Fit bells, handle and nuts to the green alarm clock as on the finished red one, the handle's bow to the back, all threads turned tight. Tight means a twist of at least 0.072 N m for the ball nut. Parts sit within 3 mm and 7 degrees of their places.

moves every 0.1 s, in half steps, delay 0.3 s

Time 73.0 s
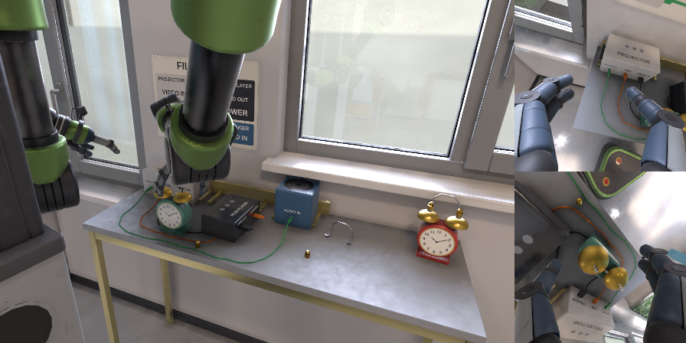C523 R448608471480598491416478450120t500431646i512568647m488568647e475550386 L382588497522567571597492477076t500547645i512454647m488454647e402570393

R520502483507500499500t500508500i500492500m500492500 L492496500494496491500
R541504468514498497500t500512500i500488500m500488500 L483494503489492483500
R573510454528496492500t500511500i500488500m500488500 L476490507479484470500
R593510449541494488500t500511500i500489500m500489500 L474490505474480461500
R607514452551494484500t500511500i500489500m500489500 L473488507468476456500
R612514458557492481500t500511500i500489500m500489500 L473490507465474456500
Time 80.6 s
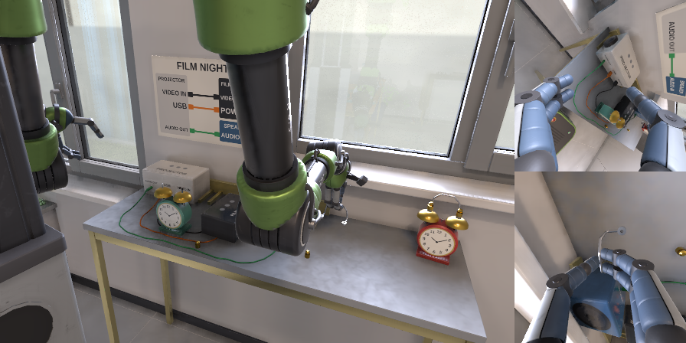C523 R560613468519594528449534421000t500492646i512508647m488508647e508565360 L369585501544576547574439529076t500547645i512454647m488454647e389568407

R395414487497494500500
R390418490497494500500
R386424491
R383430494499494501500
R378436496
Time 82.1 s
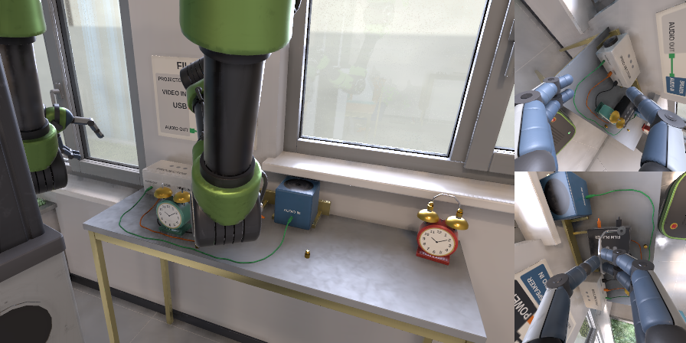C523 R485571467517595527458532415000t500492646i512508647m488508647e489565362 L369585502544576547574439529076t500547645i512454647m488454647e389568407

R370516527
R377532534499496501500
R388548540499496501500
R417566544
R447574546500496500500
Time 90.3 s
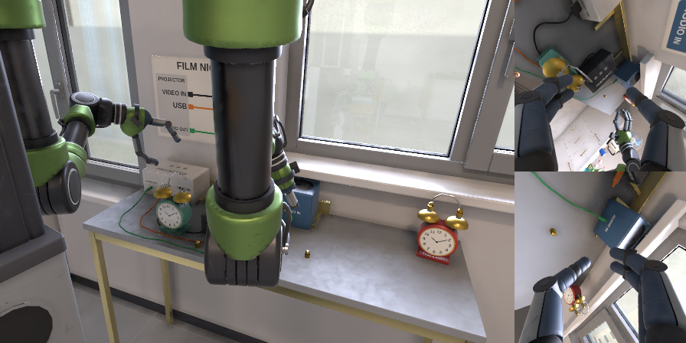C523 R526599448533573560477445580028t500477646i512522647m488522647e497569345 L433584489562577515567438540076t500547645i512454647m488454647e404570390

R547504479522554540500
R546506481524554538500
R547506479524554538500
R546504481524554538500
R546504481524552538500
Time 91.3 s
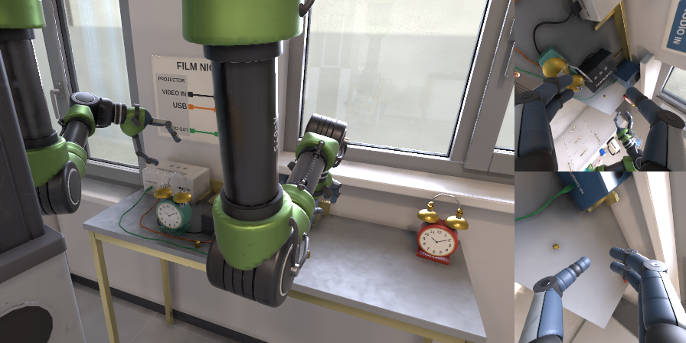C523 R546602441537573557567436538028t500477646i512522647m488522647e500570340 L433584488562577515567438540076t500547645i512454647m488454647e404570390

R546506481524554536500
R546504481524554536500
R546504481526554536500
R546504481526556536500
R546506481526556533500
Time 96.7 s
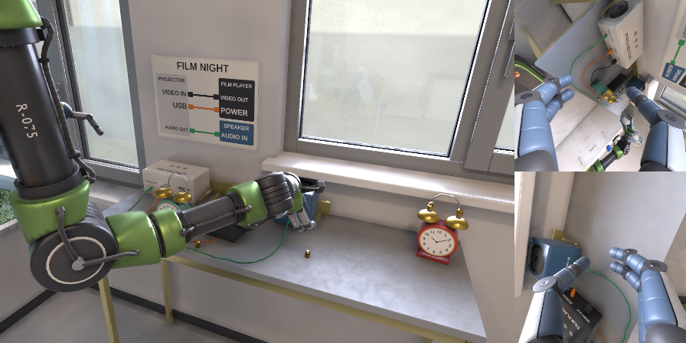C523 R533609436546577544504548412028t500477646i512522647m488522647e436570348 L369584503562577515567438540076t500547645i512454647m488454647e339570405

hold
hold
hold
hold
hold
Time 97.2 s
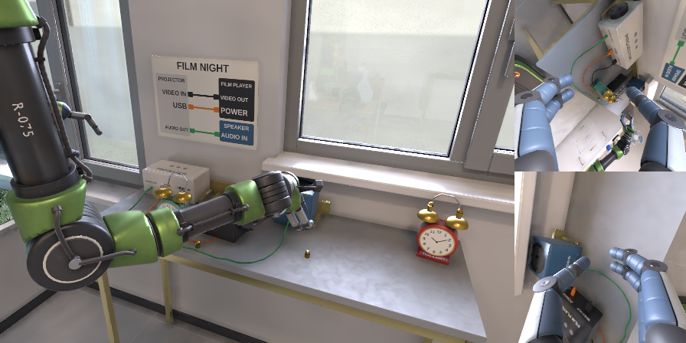C523 R532608437546577544504548412028t500477646i512522647m488522647e436570348 L368584503562577515567438540076t500547645i512454647m488454647e339570405

Lt500502501i500498501m500498501
Lt500509502i500491502m500491502
Lt500518502i500482501m500481501
Lt500523500i500481500m500481500
Lt500516499i500482498m500482498
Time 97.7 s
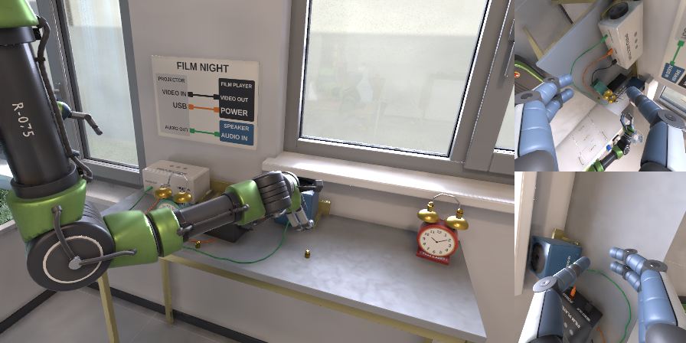C523 R532608437546577544504548412028t500477646i512522647m488522647e436570348 L368584503562577515567438540079t500549646i512452647m488452647e339570405

Lt500510498
hold
hold
R500502500499500501500 L503502497t500500499i500501500m500500499
R504512504493500507500 L517514492500496500500t500491500i500509500m500509500
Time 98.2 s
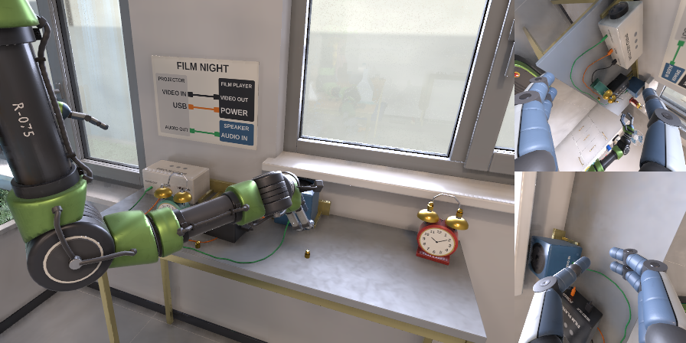C523 R532608437546577544504548412028t500477646i512522647m488522647e436570348 L368584503562577515567438540126t500574646i512427647m488427647e339570405

R510526513484500515500 L540530484499492501500t500488500i500512500m500512500
R514540520474500528500 L568550475496480504500t500488500i500511500m500512500
R518546524464500538500 L591566467493470504500t500489500i500511500m500511500
R519548526458500546500 L602578462482464498500t500489500i500511500m500511500
R519548526456500546500 L604580460469464491500t500489500i500511500m500511500
R517544523458500543500 L595576466455470482500t500499500i500501500m500501500
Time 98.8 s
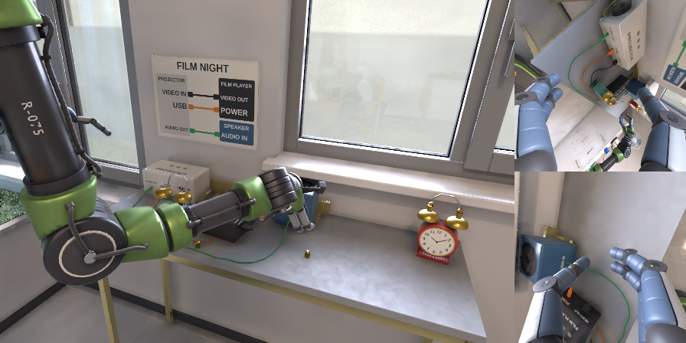C523 R533612438540584538501541409028t500477646i512522647m488522647e440569352 L374588501561577517566439544107t500563646i512438647m488439647e339570400

R512538521464500538500 L587570471447476477500t500494500i500504500m500504500
R510530519473500529500 L572560477441484471500t500499500i500499500m500499500
R507524513481500521500 L564552480440490469500t500494500i500505500m500505500
R506516509489500511500 L557544484440496469500t500498500i500503500m500503500
R503512506494498506500 L553542482438498471500t500497500
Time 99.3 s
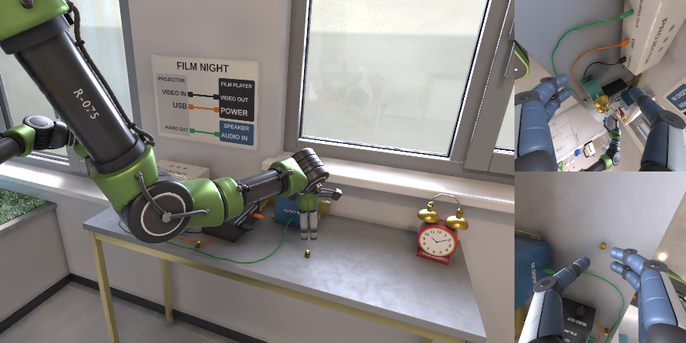C523 R537623443510599510492511401028t500477646i512522647m488522647e461562368 L395605494562577511549450571086t500552646i512449647m488449647e336569390

L551542484438502471500t500490500i500507500m500507500
L551542484440504472500t500498500i500502500m500502500
R499500499500500500500 L554540484448504475500t500502500
L555538480459504481500i500498500m500498500
L550530479475502488500
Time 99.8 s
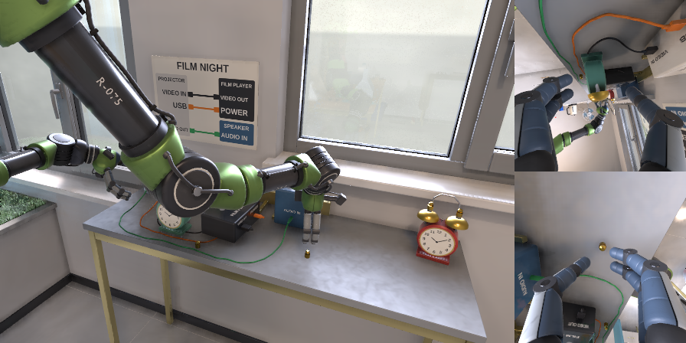C523 R538628445500600500492500400028t500477646i512522647m488522647e469557375 L409615489578560482538479590074t500545646i512454647m488454647e337570401

L540522481
L528514486
L519508490
L509504494
hold
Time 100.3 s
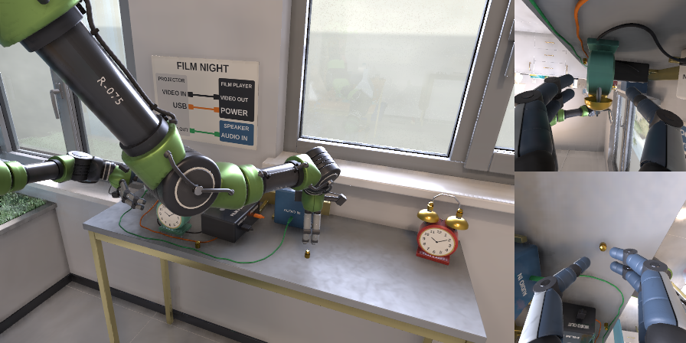C523 R538628446500600500492500400028t500477646i512522647m488522647e469557375 L420622485584542465538500592075t500547646i512454647m488455647e340570411

hold
hold
L516506493t500497500i500503500m500503500
L534514486500502500500t500495500i500504500m500504500
L548520481t500498500i500502500m500503500
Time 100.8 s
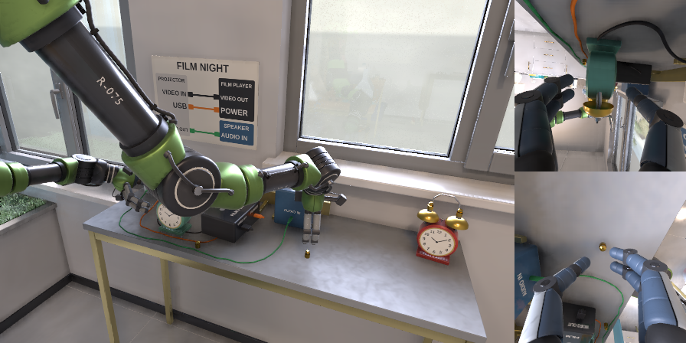C523 R538628445500600500492500400028t500477646i512522647m488522647e469557375 L423624484584542465538500592075t500547646i512454647m488454647e341570411

R499498499 L551522478t500494499i500505499m500505499
L541520482t500485498i500512499m500512499
L530514485t500496500i500503500m500503500
L514508492t500505500i500497500m500497500
L506502494
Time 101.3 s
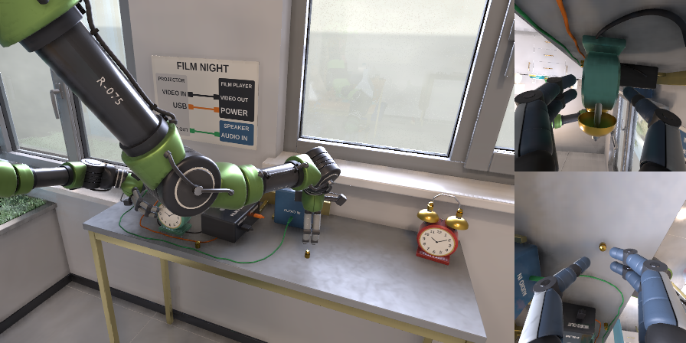C523 R538628445500600500492500400028t500477646i512522647m488522647e469557375 L431627481583542464539500592064t500541645i512459646m488460646e342570413

Lt500505500i500497500
Lt500495500i500505500m500505500
Lt500495500i500505500m500505500
Lt500495500i500505500m500505500
Lt500495500i500505500m500505500
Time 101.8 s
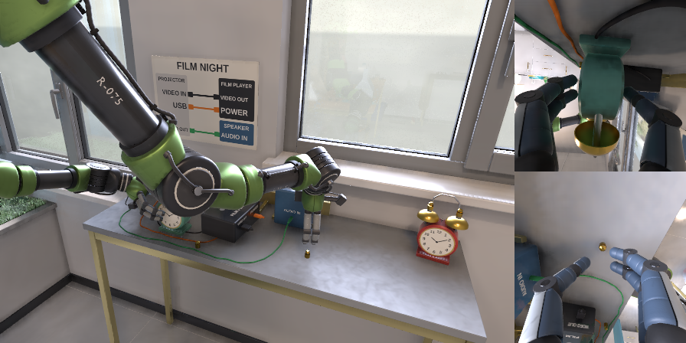C523 R538628445500600500492500400028t500477646i512522647m488522647e469557375 L434629480583542464539500592065t500542645i512459646m488460646e343570414

Lt500495500i500505500m500505500
Lt500495500i500505500m500505500
Lt500495500i500505500m500505500
Lt500499500i500501500m500501500
Lt500489497i500508498m500508498
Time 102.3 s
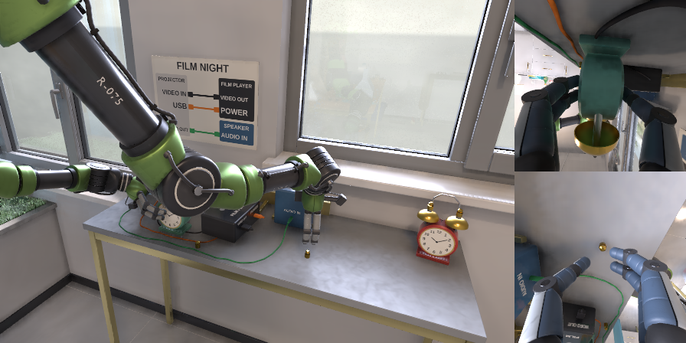C523 R538628445500600500492500400028t500477646i512522647m488522647e469557375 L434629480583542464539500592049t500533645i512467646m488467646e343570414

Lt500478493i500517496m500516496
Lt500471490i500523494m500522494
Lm500522494
Lt500472490i500523494m500523494
L499502499
L499504499
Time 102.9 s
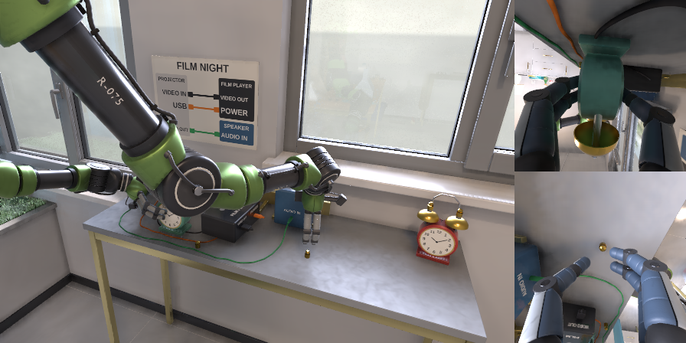C523 R538628445500600500492500400028t500477646i512522647m488522647e469557375 L434629480583542464539500592044t500530645i512469646m488469646e343570414

L499508499
L499510499
hold
hold
hold
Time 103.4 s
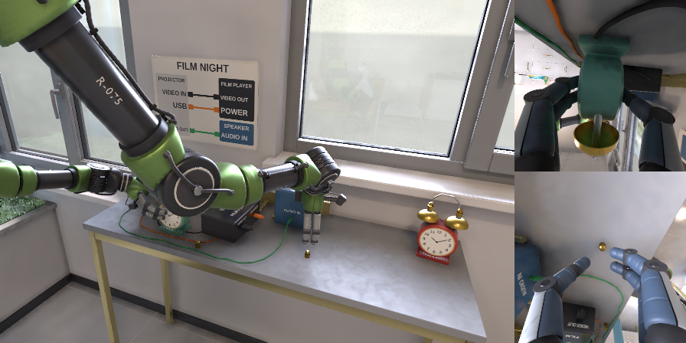C523 R538628445500600500492500400028t500477646i512522647m488522647e469557375 L434629480584542464539500592044t500530644i512469646m488470646e343570414

R499518499
R500538497500502500500
R500554497
R501556499
R500548500
R499536499
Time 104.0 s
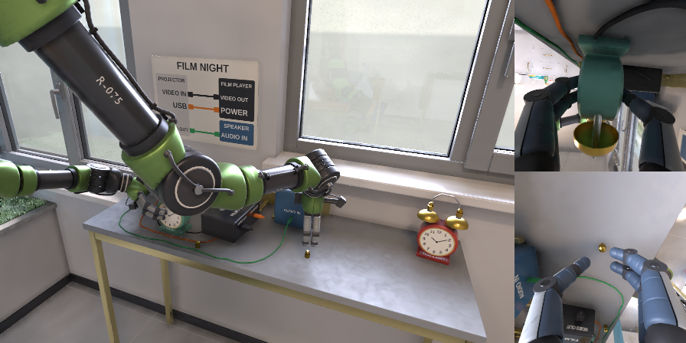C523 R538630445500600500492500400028t500477646i512522647m488522647e470556376 L434629480584542464539500592044t500530644i512469646m488469646e343570414

R499522499
R499514499
hold
hold
hold
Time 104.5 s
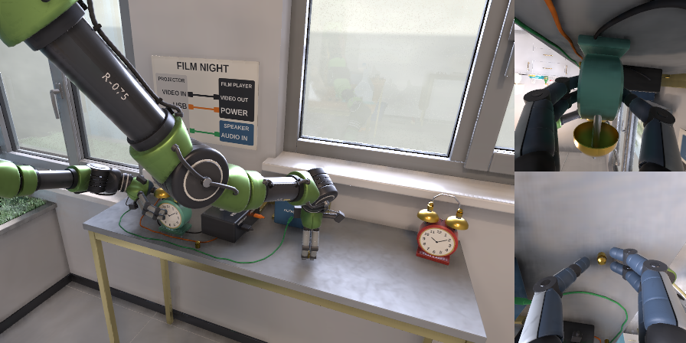C523 R538640445500600500491500400028t500477646i512522647m488522647e473554378 L434629480584542464539500592044t500530644i512469646m488469646e343570414

Rt500505500i500495500m500495500
Rt500506500i500494500m500494500
Rt500506500i500494500m500494500
Rt500506500i500494500m500494500
Rt500506500i500494500m500494500
Rt500506500i500494500m500494500
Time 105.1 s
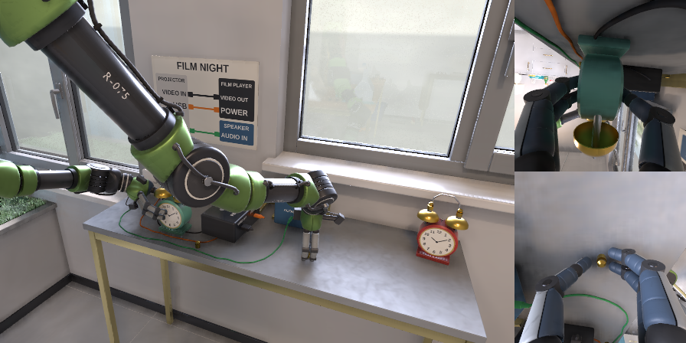C523 R538641445500600500491500400021t500481646i512518647m488518647e473554378 L434629480584542464539500592044t500530644i512469646m488469646e343570414

Rt500506500i500493500m500494500
Rt500501499i500493499m500496499
Rt500503498i500497498
Rt500507496i500496497m500495497
Rt500510496i500496497m500494497
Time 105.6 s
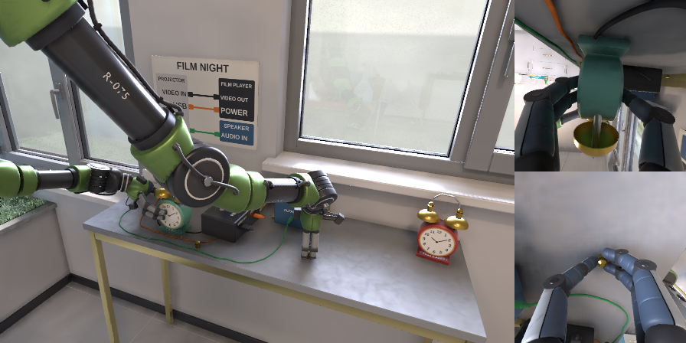C523 R538641445500600500491500400005t500488646i512511648m488511648e473554378 L434629480584542464539500592044t500530644i512469646m488469646e343570414

Ri500495498
R499496501t500507498i500494498
R499486501
R499472501i500493497
R500460500
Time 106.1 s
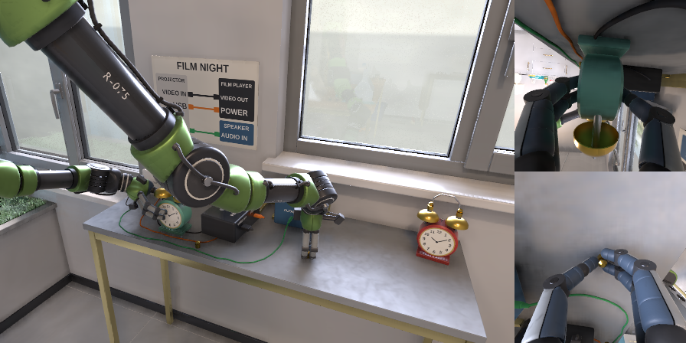C523 R538641445500600500491500400003t500490645i512510647m488510647e473554378 L434629480584542464539500592044t500530644i512469646m488469646e343570414

R499456499i500492497m500498500
R499468499
hold
hold
hold
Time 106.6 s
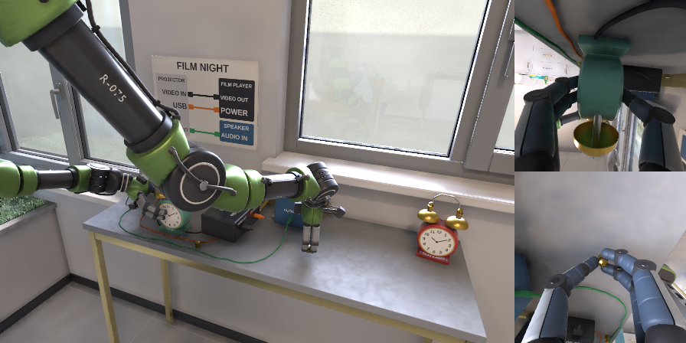C523 R538636445500600501491501400002t500490645i512510647m488508646e471555376 L434629480584542464539500592044t500530644i512469646m488469646e343570414

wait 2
R483480505
R464458512500498500500
R435432522499492499500
R412418530497488500500
R391412537497482500500
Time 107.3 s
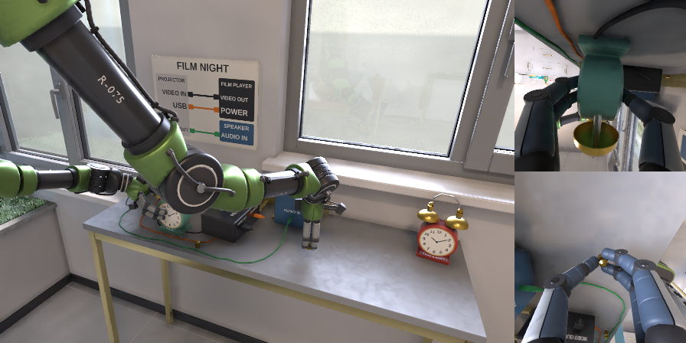C523 R538633445500600500491500400002t500490645i512510647m488508646e470556376 L434629480584542464539500592044t500530644i512469646m488469646e343570414

R381416541497478500500
R372422543497472500500
R368428545499470501500
R365436545497468503500
R364442546496466501500
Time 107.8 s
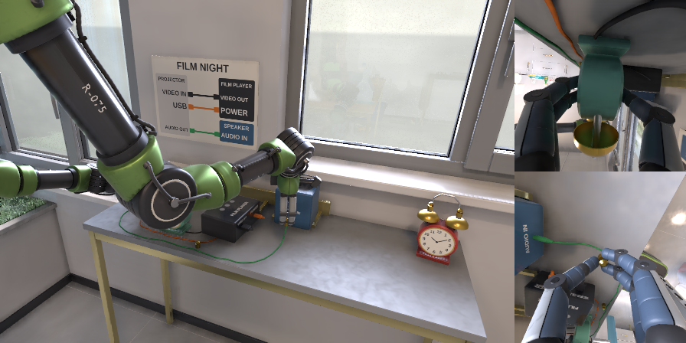C523 R520617451501600499501499400002t500490645i512510647m488508646e458562373 L434629480584542464539500592044t500530644i512469646m488469646e343570414

R362446548496464501500
R359450548496462501500
R358454549497462503500
R358458549497460503500
R358462549497460503500
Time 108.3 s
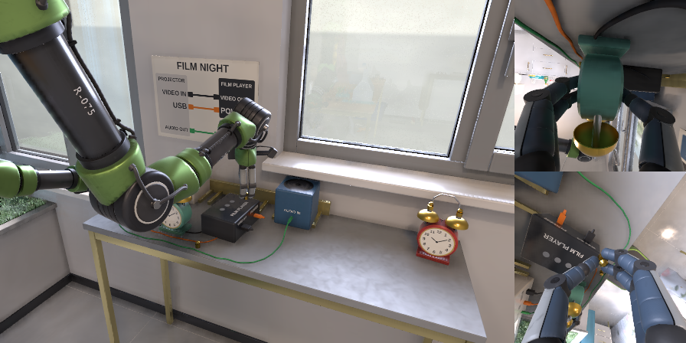C523 R491603461502600497524497403002t500490645i512510647m488508646e449564374 L434629480584542464539500592044t500530644i512469646m488469646e343570415

R357466548496458501500
R354474548494458503500
R355478549494458503500
R365488545496460504500 Lt500473491i500524493m500524493
R384498538497464503500
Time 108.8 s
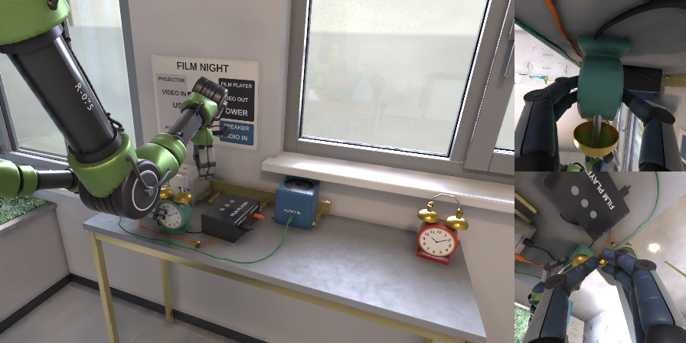C523 R461594471502600495551495414002t500490645i512510647m488508646e443563380 L434629480584542464539500592044t500530644i512469646m488469646e343570415

R416512526497474503500
R449522516500484503500
R477524508
R493520501
R499512499
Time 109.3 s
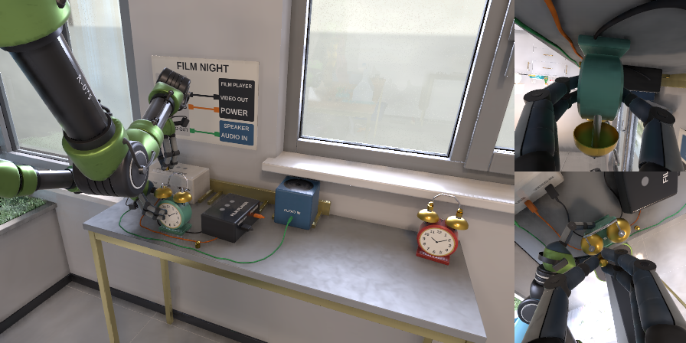C523 R433592480503600492573492432002t500490645i512510647m488508646e436559390 L434629480584541464539500592044t500530644i512469646m488469646e343570414

hold
hold
hold
hold
hold
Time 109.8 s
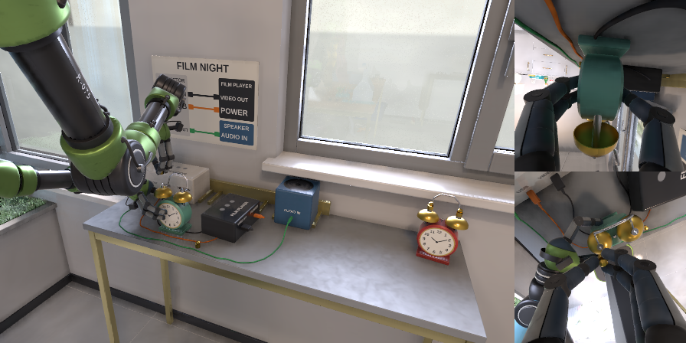C523 R430596481502600493575494435002t500490645i512510647m488508646e435559390 L434629480584541464539500592044t500530644i512469646m488469646e343570414

hold
R501500499
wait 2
R500516500500498497500
R499530499499498496500
R499536499
R499530499499500496500
R499522499
R500516497
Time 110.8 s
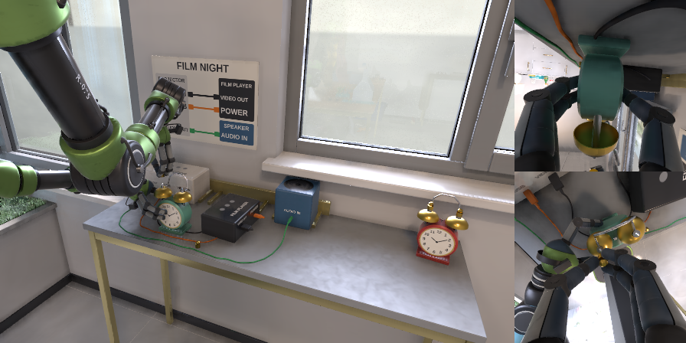C523 R430599481504600492576492435002t500490645i512510647m488508646e435559390 L434629480584541464539500592044t500530644i512469646m488469646e343570414

hold
hold
R500500500
hold
hold
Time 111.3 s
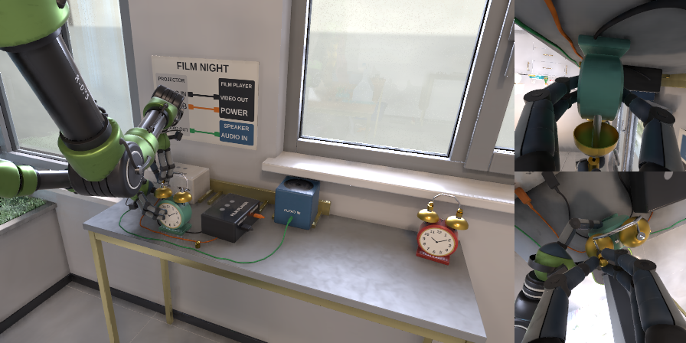C523 R430603481505600492576491435002t500490645i512510647m488508646e434559389 L434629480584541464539500592044t500530644i512469646m488469646e343570414

hold
R497502500501500501500
R497504500
R499508499
R499510499
R500512497
R500512500
Ri500491496
